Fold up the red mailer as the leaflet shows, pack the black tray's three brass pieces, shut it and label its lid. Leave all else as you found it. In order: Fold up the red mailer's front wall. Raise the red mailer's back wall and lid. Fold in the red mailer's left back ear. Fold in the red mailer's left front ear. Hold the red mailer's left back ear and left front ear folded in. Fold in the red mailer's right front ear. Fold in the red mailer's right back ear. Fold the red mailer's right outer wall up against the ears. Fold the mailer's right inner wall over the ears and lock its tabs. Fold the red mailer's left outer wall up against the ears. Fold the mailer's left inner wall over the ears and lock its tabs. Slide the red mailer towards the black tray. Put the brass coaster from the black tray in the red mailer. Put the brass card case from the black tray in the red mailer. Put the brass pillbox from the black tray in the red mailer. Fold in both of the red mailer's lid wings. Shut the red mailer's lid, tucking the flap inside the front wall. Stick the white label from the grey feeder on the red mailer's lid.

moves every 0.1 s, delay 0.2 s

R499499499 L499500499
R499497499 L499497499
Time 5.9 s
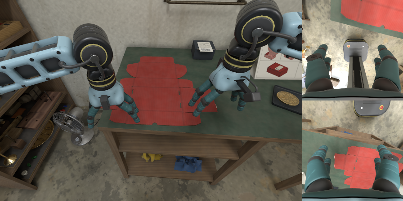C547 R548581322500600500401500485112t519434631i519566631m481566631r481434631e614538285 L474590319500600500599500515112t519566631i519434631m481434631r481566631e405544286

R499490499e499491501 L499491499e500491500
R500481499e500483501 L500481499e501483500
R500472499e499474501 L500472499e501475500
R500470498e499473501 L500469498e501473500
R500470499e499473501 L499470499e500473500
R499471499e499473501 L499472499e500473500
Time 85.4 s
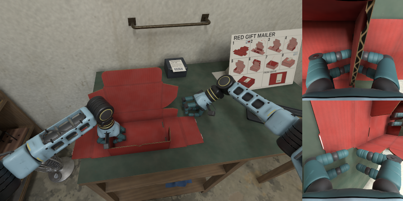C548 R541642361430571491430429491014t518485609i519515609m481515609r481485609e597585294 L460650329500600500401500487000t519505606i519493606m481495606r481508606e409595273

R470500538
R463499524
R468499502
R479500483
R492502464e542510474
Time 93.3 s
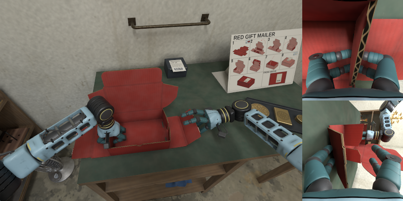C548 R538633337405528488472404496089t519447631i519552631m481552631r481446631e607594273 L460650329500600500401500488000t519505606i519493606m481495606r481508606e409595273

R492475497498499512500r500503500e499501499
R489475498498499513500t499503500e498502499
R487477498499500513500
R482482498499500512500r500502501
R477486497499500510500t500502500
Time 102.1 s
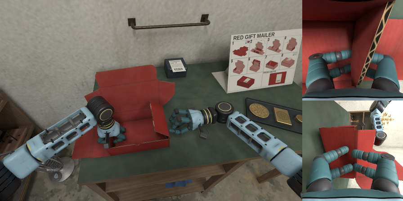C548 R518627334403520486481402497011t519481622i519508607m481509608r481491607e601600273 L460651330501600501401501488000t519505606i519493606m481496606r481508606e409595273

R493506499503501480500t500497499i500501498m500501498r500498499
R492505500503500477500t500497502i500501500m500501500r500496501
R492505500503500476500t500498503e506482517
R493505500503500476500r500498501
R494505499503500476500t500499501r500499500
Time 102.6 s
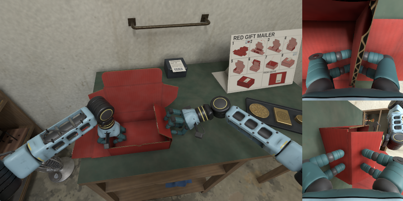C548 R516630333411545488455411494032t519476608i519525610m481525610r481475610e604595276 L460651330500600501401500488000t519505606i519493606m481495606r481508606e409595273

R495505499503500476500r500500499
R495505499503500476500r500501499
R496506500502499477500
R497507501500499477500
R498508501498499478500i500500499m500500499
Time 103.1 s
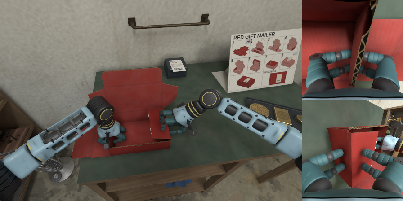C548 R514632333432573491427432490035t519474610i519526610m481526610r481474610e604589284 L460650330500600501401500488000t519505606i519493606m481495606r481508606e409595273

R498508501497500478500
R498510501496499477500
R498513500494498476500t500501499i500499499m500499500
R500514500494498478500t500504499i500495499r500504499
R502513500496498483500i500495500m500500501
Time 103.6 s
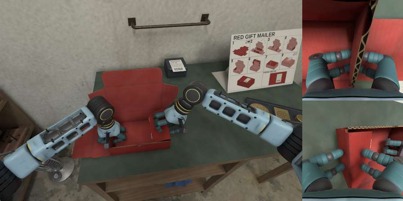C548 R514636333459591489410458491035t519474610i519525609m481525609r481475610e596588293 L461650330500600501401500488000t519505606i519493606m481495606r481508606e409595273

R504511500497498487500t500505500i500495500r500499500
R504511500498498489500t500499500i500495500r500498500
R505510501498498490500t500503498i500496497m500494497r500506497
R505509501499499490500t500508494i500488492m500485491r500516491
R505507501498499491500t500514490i500483486m500479485r500522485
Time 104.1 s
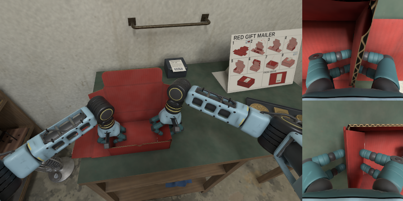C548 R515641333484597482402481490025t519479609i519520609m481525609r481476609e587587299 L461650330500600501401500488000t519505606i519493606m481495606r481508606e409595273

R506507501498499492500i500483487m500481486r500517487
R505505501499498493500t500508493i500486490m500485489r500513491
R502504500500498493500t500505494m500488491r500510495
R501503500501498494500m500489492
Rr500508496
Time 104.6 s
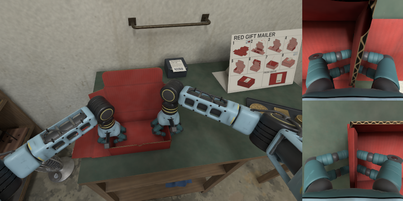C548 R518644333497598479401494488009t519487606i519513604m481514605r481488602e582587301 L461650330500600501401501487000t519505606i519493606m481495606r481508606e409595273

R501503500500499499500i500489492
hold
hold
R500505499t500504495i500491493m500491494
R500507498t500502498i500496497m500496497r500503499
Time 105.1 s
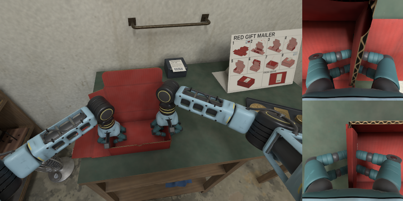C548 R518644333503598480401500487008t519488606i519512604m481513605r481488602e580587302 L461650330500600501401501487000t519505606i519493606m481495606r481508606e409595273

R500510498t500499500i500501500m500501500r500499500
R500512498499500500500
R500514498
R500513499
R500510500
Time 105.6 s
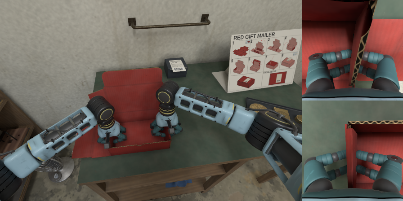C548 R518645332503598480401500487010t519486606i519513604m481514604r481487603e580587302 L461650330500600501401501487000t519505606i519493606m481495606r481508606e409595273

hold
Rt500502500i500497502m500497501r500502503
Rt500507496i500490496m500490495r500509497
Rt500511492i500485490m500484490r500515491
Rt500510493
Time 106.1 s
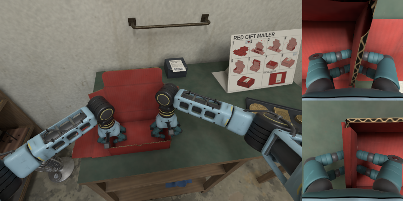C547 R517647333503598480401501487011t519486606i519513604m481514604r481486603e579588302 L461650330500600501401501487000t519505606i519493606m481495606r481508606e409595273

Ri500489491m500489492
Ri500490492m500491493
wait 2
Rt500504497i500495496m500495496r500506496
Rt500500499i500500499m500500499r500500499
Rt500498500i500502500m500502500r500498500
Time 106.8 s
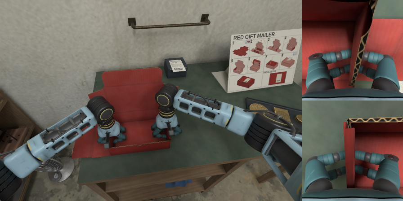C548 R518648333504598481401502487003t519489605i519508604m481509604r481489603e579588302 L461650330500600501401500487000t519505606i519493606m481495606r481508606e409595273

Rt500498500i500502500m500502500r500498500
hold
hold
R500506499
R500507499
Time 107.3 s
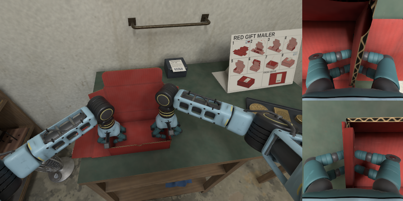C548 R518648333504598481401501487009t519486606i519511604m481511605r481486604e579588302 L461650330500600501401501487000t519505606i519493606m481495606r481508606e409595273

R500509499t500501499
R500512499r500501500
R500515499i500500499m500500499
R500518499
R500519499t500501498r500502499
Rt500502498
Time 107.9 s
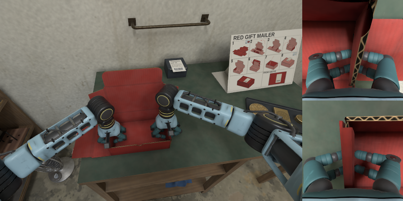C547 R517648333503598482401501487009t519486606i519511604m481511604r481486604e579588302 L461650330500600501401501487000t519505606i519493606m481495606r481508606e409595274

R501518498
Ri500500501
Rm500500501
Rr500503499
R501516498t500496499i500508502m500508502r500496501
R502507498t500484508i500519511m500519511r500481514
R503498498t500470521i500530526m500529526r500468528
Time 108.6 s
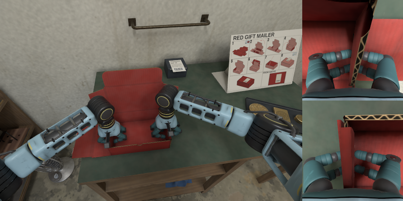C547 R517649334503599484401501487010t519485606i519511604m481511604r481486604e580588302 L461650331500600501401501487000t519505606i519493606m481495606r481508606e409596274

R503495498t500477523i500522523m500522523r500475524 L499511499
R502496498t500485515m500521519r500483516
R501501498t500496505i500508505m500524511r500478508
R500501498m500531508r500478504
R500499497i500504501m500534505r500480502
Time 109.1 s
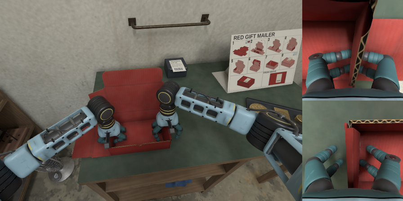C547 R518644333503598482401501488067t519456631i519539630m481524626r481467630e580587302 L461650330500600501401501487000t519505606i519493606m481495606r481508606e409595274

R499498497m500534503r500494500
R498500498m500529499r500504499
Rm500517496r500508498
Rm500498498
Rm500487500
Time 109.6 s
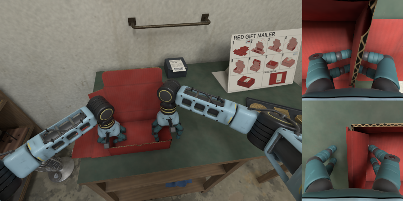C548 R518643332503598480401500488072t519456631i519544631m481558632r481451632e581587302 L461650330500600501401501487000t519505606i519493606m481495606r481508606e409595273

Rm500485500
Rr500501500
R496500500503500501500t500497500i500503500m500497500r500498500
R490499500509500502500i500504500
R485499499514500502500m500501500
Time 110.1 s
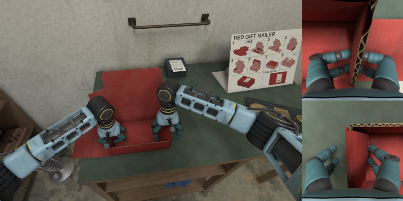C548 R518643332503598479401500487073t519456631i519544631m481546631r481455631e580587302 L461650330500600501401500487000t519505606i519493606m481495606r481508606e409595273

R482499499517500502500e503499499
R485494499514500502500r500499500
R491486500508500503500i500499500
R496475500503500504500
R500466500500500506500
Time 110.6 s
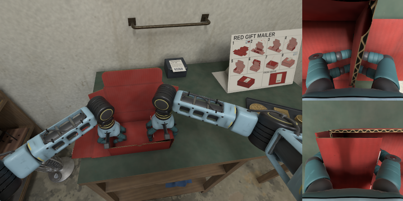C548 R512641332500600498401500488079t519453631i519548631m481547631r481453631e581587302 L461650330500600501401500487000t519505606i519493606m481495606r481508606e409595273

R500463500499500506500
R500467500499500505500
R500476501499499504500t500506501i500491501m500491501r500509501
R501487501499499504500t500518499i500474498m500474498r500526498
R503497501498500504500t500529496i500458491m500458491r500542491
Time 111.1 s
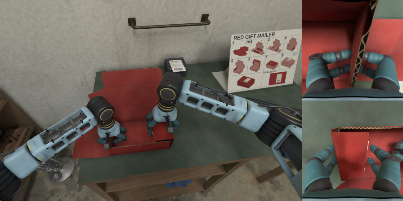C548 R512628332492600500401492488079t519452631i519547631m481547631r481453631e585583302 L461650330500600501401501487000t519505606i519493606m481495606r481508606e409595273

R503503501498500504500i500465491
R502506500498500504500t500510497i500484495m500485493r500520494
R499508500498500505500t500497499i500505501m500506499r500506497
R499509500497500505500t500490500i500517504m500517503r500497500
R500510500497500505500t500487501i500522504m500521504r500489501
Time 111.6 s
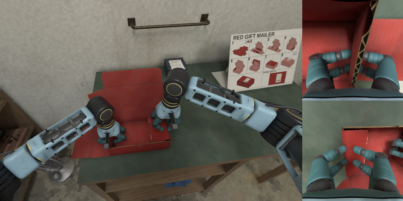C548 R513626333487599498402487488014t519479627i519509624m481508623r481479628e587582301 L460651330500600501401500487000t519505606i519493606m481495606r481508606e408595273

R501511500497499505500t500489501i500519503m500519503r500487502
R502513500497499505500m500512502
R503513500497500505500r500487504
R502514500496500505500i500502500m500502500
R501514500496500505500r500485506
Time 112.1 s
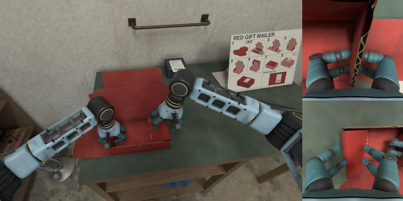C547 R514627333480598496403480488052t519464628i519533629m481532628r481480623e591583300 L461651330500600501401501488000t519505606i519493606m481495606r481508606e409596274

R500515500495500505500
hold
R499514500496500503500
hold
hold
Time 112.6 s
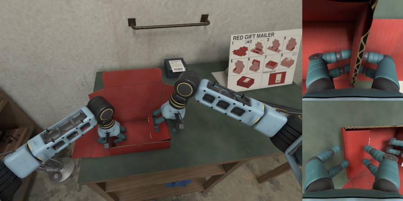C547 R515628334474597495404474489054t519464628i519534629m481533628r481483621e593584298 L460651330500600501401500487000t519505606i519493606m481495606r481508606e409596274

hold
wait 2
R493499499
R490486499t500499498i500501498m500501498r500480507
R493483500t500499495i500503494m500503495r500480502
R500487500t500499492i500503490m500502490r500483500
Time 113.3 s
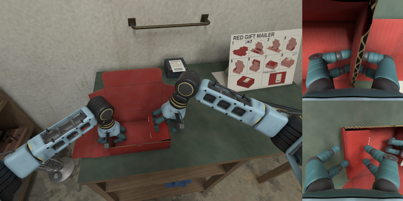C547 R514627333474596494404473489054t519464628i519534629m481533628r481480623e593584297 L460650330500600501401500488000t519505606i519493606m481495606r481508606e409595274

R505497501t500510485i500493484m500493485r500491499
R506505501t500511487i500491486m500492487r500495501
R505510501t500509490i500491490m500492491
R505511500t500502499i500495498m500494498r500512492
R504511500t500509496i500485493m500485493r500528482
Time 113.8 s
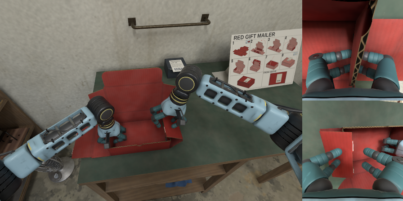C548 R515624333473596492405472489039t519473612i519528613m481528613r481460625e593583298 L461650330500600501401500488000t519505606i519493606m481495606r481508606e409595273

R503510500t500515491i500478486m500478486r500537472
R502509501t500516488i500479483m500479483r500529473
R502508501t500493502i500510503m500511503r500491498
hold
R501503500m500517508
